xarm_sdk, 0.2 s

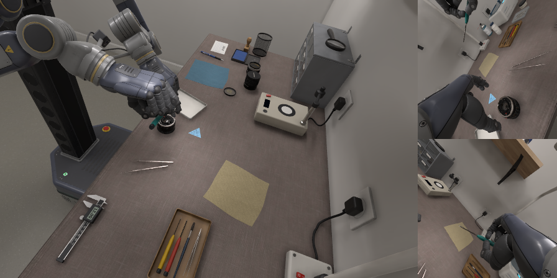R 535 -284 243, 46 -4 -89, 86 27 44, 0, tips 18 35 107, 19 54 109, 7 45 64, -10 43 57, -22 42 52. L 458 -106 111, 20 14 -97, -88 47 -11, 86, tips 15 3 125, 24 -97 126, 6 -97 126, -10 -40 66, -21 -39 60. Camera 685 -605 596, -8 65 -75, 94 30 16
right.set_servo_cartesian([535.1, -284.0, 243.4, 153.9, 9.1, 103.2])
right.set_gripper_position(0)
right.move_thumb(18.2, 35.4, 106.9)
right.move_index(19.4, 53.6, 108.6)
right.move_middle(6.6, 44.6, 63.9)
right.move_ring(-9.7, 43.0, 57.2)
right.move_little(-22.1, 41.9, 51.8)
left.set_servo_cartesian([458.1, -105.6, 111.4, -173.3, 12.6, -116.7])
left.set_gripper_position(758)
left.move_thumb(14.7, 3.4, 124.6)
left.move_index(23.7, -97.4, 125.5)
left.move_middle(6.2, -97.0, 125.6)
left.move_ring(-9.7, -40.2, 65.8)
left.move_little(-21.4, -38.9, 59.7)

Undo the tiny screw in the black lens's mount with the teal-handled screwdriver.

right.set_servo_cartesian([535.1, -284.1, 243.5, 153.9, 9.2, 103.2])
right.move_thumb(18.4, 40.2, 104.9)
right.move_index(19.8, 49.6, 106.3)
right.move_middle(6.5, 44.7, 63.6)
right.move_little(-21.8, 41.9, 51.9)
left.set_servo_cartesian([460.8, -104.8, 109.9, -176.3, 6.7, -111.9])
left.move_thumb(14.9, 3.8, 124.8)
left.move_index(23.7, -98.0, 126.0)
left.move_middle(6.1, -97.2, 125.6)
left.move_ring(-9.8, -40.3, 65.9)
left.move_little(-21.3, -38.9, 59.7)
